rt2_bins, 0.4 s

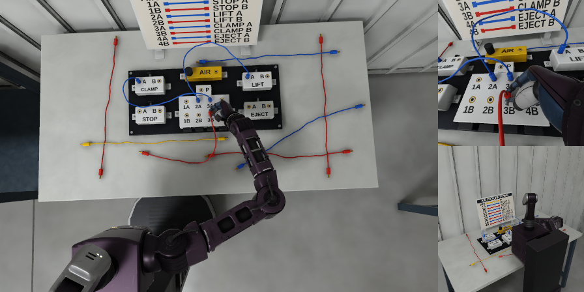R 515 -272 925, -3 70 -71, 92 -25 -29, 1, tips 7 30 104, 14 48 105, 5 38 53, -9 36 47, -19 35 43. Base. Camera 255 -300 2113, 11 0 -99, -4 -100 -1

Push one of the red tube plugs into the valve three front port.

0 127 128 122 128 128 128 255 128 128 128 128 128 128 128 128 128 128 128 128 128 128 128 128 128 128
